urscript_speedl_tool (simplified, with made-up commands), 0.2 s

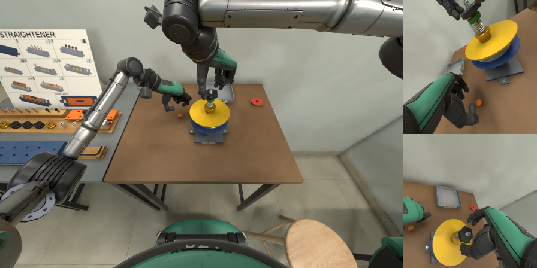R 29 248 344, 0 100 -1, 64 0 76, 53, tips 15 15 124, 24 83 126, 6 83 125, -10 40 65, -21 39 59. L -93 397 426, 6 100 2, -92 7 -39, 17, tips 17 -24 107, 17 -70 107, 6 -43 74, -10 -41 66, -22 -39 59. Base. Head 0 45. Camera 1268, 0 80 60, 100 0 0

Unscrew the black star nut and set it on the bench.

right: speedl(in_tool([0.000, 0.001, 0.029, 0.00, 0.00, 0.00]), a=5)
right: rq_move(133)
right: set_thumb([0.000, -0.021, 0.004])
right: set_index([0.000, -0.005, 0.000])
right: set_middle([0.000, -0.008, 0.001])
right: set_ring([0.000, 0.000, 0.010])
right: set_little([0.000, 0.000, 0.010])
left: speedl(in_tool([0.000, 0.000, 0.000, 0.00, 0.00, 0.00]), a=5)
left: rq_move(208)
left: set_thumb([0.000, 0.000, 0.000])
left: set_index([0.000, 0.000, 0.000])
left: set_middle([0.000, 0.000, 0.000])
left: set_ring([0.000, 0.000, 0.000])
left: set_little([0.000, 0.000, 0.000])
set_base([0.000, 0.000, 0.00])
set_head([0.00, 0.00])
